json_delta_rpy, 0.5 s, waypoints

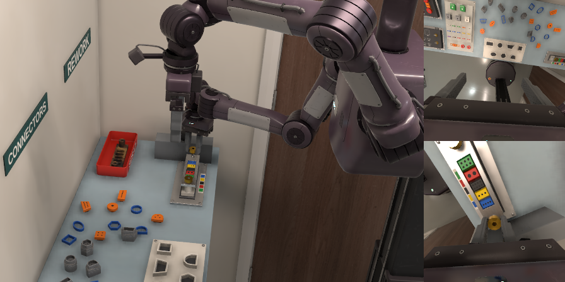R 468 -458 88, 0 0 -100, 92 -40 0, 24. L 508 153 522, 0 0 -100, 0 -100 0, 110. Base. Camera 477 1272 1138, -3 -86 -51, -100 0 7

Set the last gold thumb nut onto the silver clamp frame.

{"right": {"position": {"x": -0.9, "y": 0.5, "z": -5.8}, "grip": 0.00}, "left": {"position": {"x": -0.1, "y": 0.0, "z": 0.1}}, "base": {"forward": -0.2, "left": 0.1, "turn_left": 0.0}}
